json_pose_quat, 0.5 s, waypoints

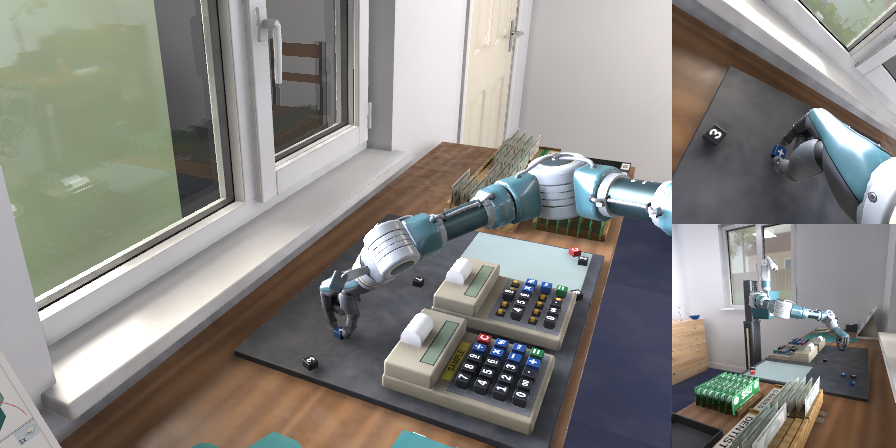R 660 -128 783, 0 -1 -100, 95 -31 0, 7, tips 15 31 124, 15 60 126, 6 44 70, -10 40 61, -21 40 56. Base. Camera 224 684 1413, 43 -80 -42, -88 -47 -1
{"arm": {"position": [0.660, -0.128, 0.783], "rotation": [0.003, 0.809, 0.587, 0.000], "gripper": 0.007, "thumb": [0.015, 0.031, 0.124], "index": [0.015, 0.060, 0.126], "middle": [0.006, 0.044, 0.070], "ring": [-0.010, 0.040, 0.061], "little": [-0.021, 0.040, 0.056]}, "base": [0.000, 0.000, 0.000]}

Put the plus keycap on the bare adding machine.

{"arm": {"position": [0.639, -0.151, 0.823], "rotation": [0.002, 0.724, 0.689, 0.000], "gripper": 0.000, "thumb": [0.017, 0.045, 0.120], "index": [0.018, 0.046, 0.121], "middle": [0.006, 0.044, 0.065], "ring": [-0.010, 0.041, 0.057], "little": [-0.021, 0.041, 0.052]}, "base": [0.000, -0.001, 0.000]}
